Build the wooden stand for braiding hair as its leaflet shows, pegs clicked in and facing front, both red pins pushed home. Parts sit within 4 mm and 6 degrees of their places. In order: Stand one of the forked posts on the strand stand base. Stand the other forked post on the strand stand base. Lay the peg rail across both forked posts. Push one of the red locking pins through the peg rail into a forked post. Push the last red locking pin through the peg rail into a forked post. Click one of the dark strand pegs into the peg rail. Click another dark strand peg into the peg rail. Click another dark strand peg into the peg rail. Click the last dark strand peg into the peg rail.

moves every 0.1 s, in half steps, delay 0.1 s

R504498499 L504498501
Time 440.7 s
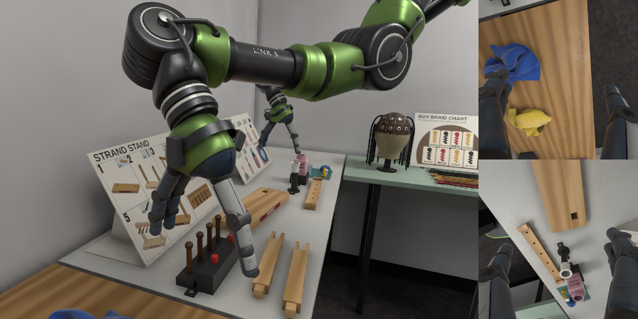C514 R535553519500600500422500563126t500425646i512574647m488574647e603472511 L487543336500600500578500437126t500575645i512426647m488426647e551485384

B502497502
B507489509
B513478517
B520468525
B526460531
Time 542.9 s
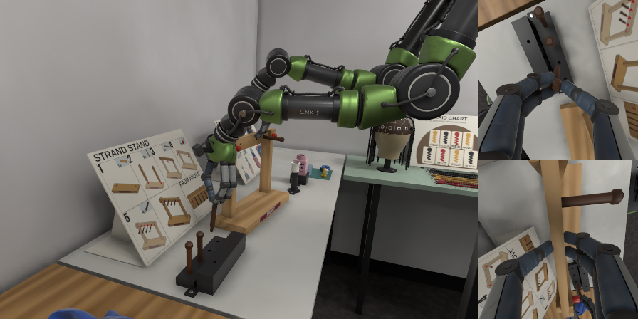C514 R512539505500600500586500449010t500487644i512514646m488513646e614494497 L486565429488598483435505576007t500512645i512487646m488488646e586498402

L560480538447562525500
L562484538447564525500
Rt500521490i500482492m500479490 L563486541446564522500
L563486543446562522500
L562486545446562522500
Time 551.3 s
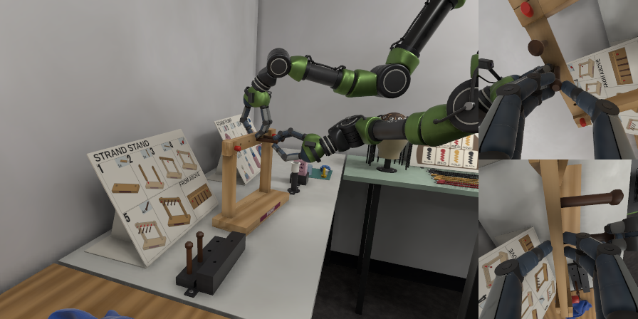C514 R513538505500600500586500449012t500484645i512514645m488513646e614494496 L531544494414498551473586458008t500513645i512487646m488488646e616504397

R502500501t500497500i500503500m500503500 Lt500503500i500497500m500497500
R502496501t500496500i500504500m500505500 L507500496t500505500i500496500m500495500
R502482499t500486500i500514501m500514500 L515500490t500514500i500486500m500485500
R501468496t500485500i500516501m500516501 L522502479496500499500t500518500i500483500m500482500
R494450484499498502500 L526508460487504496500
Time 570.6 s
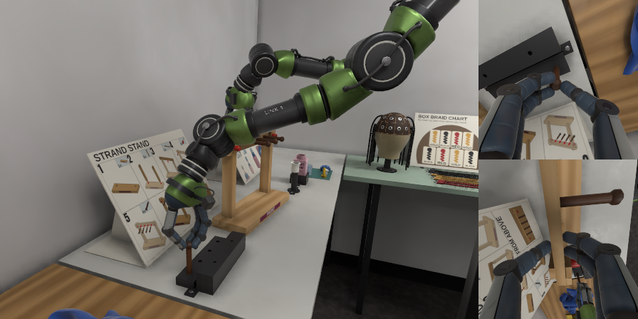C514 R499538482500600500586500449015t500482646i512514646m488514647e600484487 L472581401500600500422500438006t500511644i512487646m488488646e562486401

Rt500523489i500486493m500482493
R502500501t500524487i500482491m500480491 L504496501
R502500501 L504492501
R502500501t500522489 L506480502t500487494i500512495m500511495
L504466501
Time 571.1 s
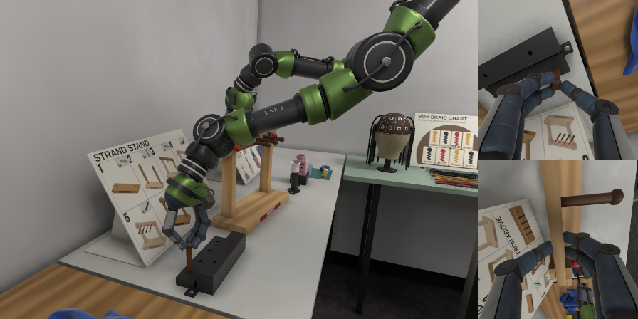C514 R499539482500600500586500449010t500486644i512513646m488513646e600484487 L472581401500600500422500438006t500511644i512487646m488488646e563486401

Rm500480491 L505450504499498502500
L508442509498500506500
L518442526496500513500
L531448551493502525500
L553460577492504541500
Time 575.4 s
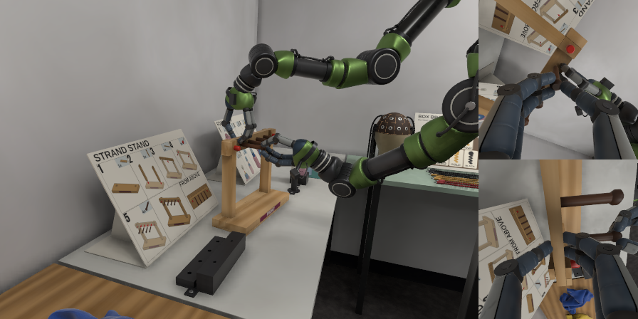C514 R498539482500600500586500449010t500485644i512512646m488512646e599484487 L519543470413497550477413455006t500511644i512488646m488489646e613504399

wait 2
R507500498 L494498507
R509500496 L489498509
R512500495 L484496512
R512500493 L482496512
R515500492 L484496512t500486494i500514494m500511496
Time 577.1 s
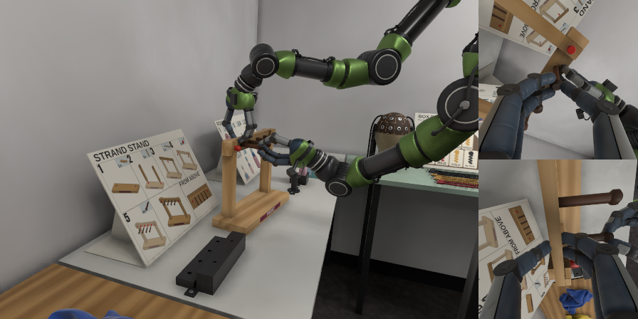C514 R499539482500600500586500449010t500484645i512511645m488511646e600484487 L517543471413497550477413456006t500511644i512488646m488489646e612504401

hold
hold
R502498501
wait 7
R502500501t500516493i500489496m500486494 L502498499498500501500t500490496i500510496m500508497
R502502501500502500500t500505498i500497499m500496498 Lt500497499i500503499m500502499
Rt500499500i500501500m500501500 Lt500501500i500499500m500499500
R502502501500500500500t500498500i500502500m500502500 L504500499500500500500t500502500i500498500m500498500
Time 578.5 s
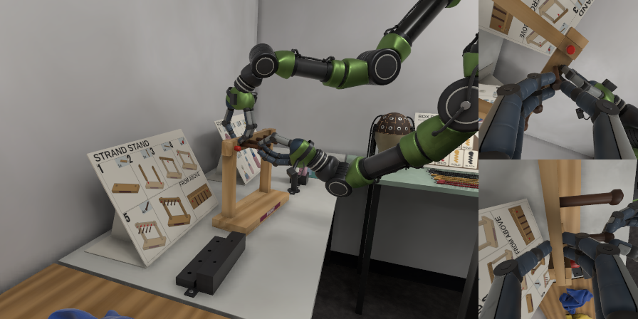C514 R499538482500600499586500449011t500484645i512512645m488512646e600484487 L517543471413497550478413456007t500512645i512487646m488489646e612504400

R502500501t500497500i500503500m500503500 Lt500503500i500497500m500497500
R502494501t500496500i500504500m500505500 L507500498t500504500i500496500m500495500
R502482501t500486500i500514501m500516500 L517498492t500514500i500486500m500485500
R504466499t500479500i500522501m500522500 L529498485t500521501i500480500m500479500
R504442499t500484500 L552500471t500520501i500481500m500480500
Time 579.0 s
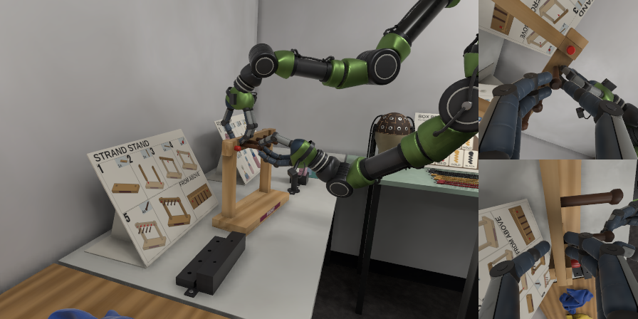C514 R499537482500600499586500449031t500474645i512522646m488523646e600484487 L518543470413497550478413456027t500522645i512478647m488478647e614504398

R504418499t500491500m500511500 L572500460t500513500
R502400499 L586500452m500494500
R502394499 L589500448m500498500
R502410501i500502500 L575498455502500501500t500501500
R502432501 L555498468
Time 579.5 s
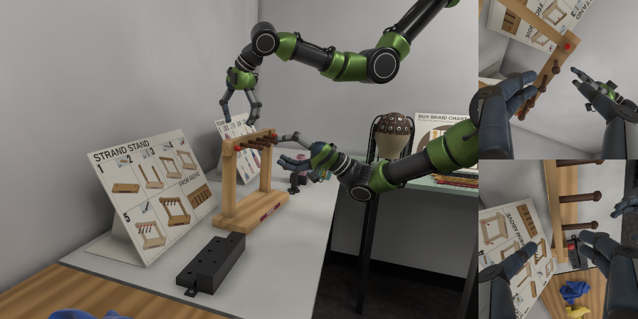C514 R499522482500600500586500449059t500461645i512537646m488537646e598483487 L532543462413497550477413456059t500538645i512462646m488462647e621504388

R501462502 L532498482
R501482502m500501500
L507498498
hold
hold
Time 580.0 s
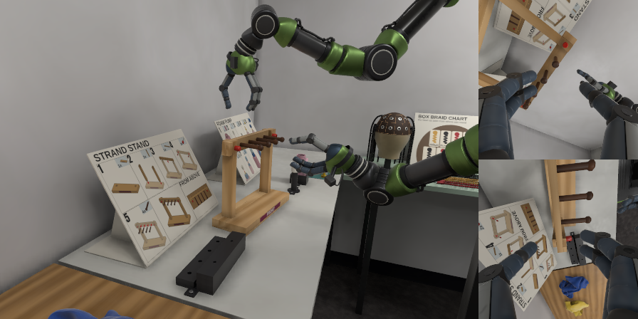C514 R499514482500600500586500449060t500461645i512538646m488538646e596481487 L539543458413497550477413456059t500539645i512462646m488462647e624503382

hold
hold
hold
hold
hold
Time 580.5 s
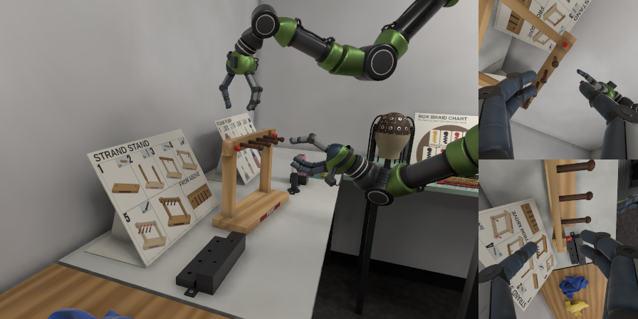C514 R499513482500600500586500449060t500461645i512538646m488538646e596481487 L539543458413497550478413456059t500539645i512462646m488462647e624503382

hold
hold
hold
hold
hold
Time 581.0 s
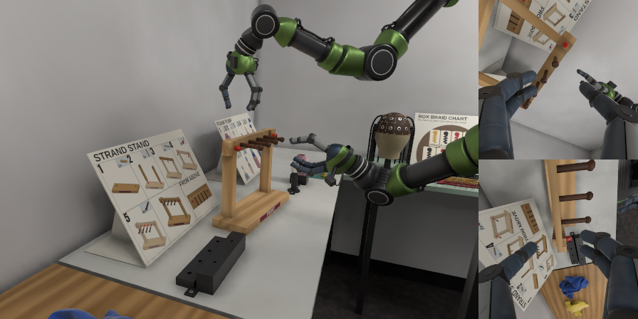C514 R499513482500600500586500449060t500461645i512538646m488538646e596481487 L539543458413497550478413456059t500539645i512462646m488462647e624503382

done
